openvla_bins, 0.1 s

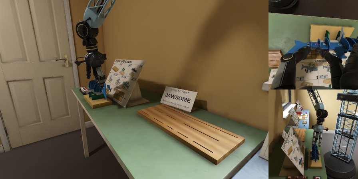R -196 -40 763, 11 90 42, -55 -30 78, 13, tips 0 -19 176, 30 125 157, 0 17 178, -30 124 157. Camera 298, -2 -97 -25

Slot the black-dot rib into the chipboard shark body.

127 127 130 133 127 132 22 128 128 128 128 128 128 128 128 128 128 128 128
